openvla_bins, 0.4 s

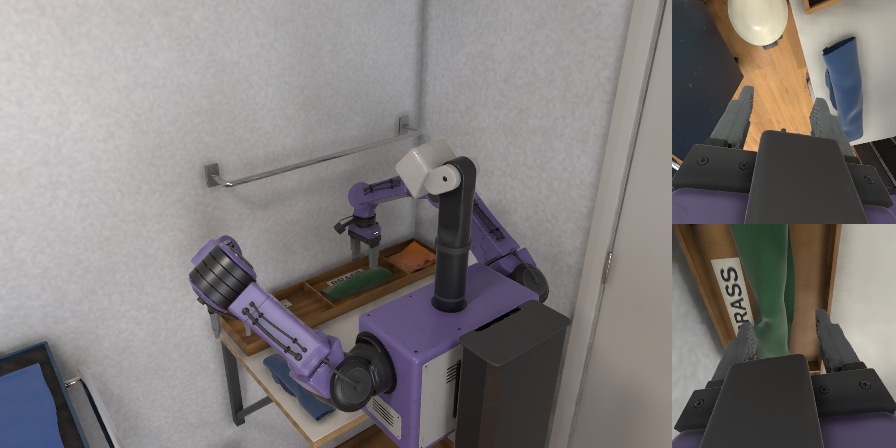R 88 106 1755, 3 89 46, 66 33 -67, 66. L -251 257 1390, 4 89 45, 100 -7 6, 64. Base. Camera 1001, -3 -89 -45

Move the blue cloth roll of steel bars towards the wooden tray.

184 115 109 126 82 105 179 128 128 128 128 128 128 173 128 128 128
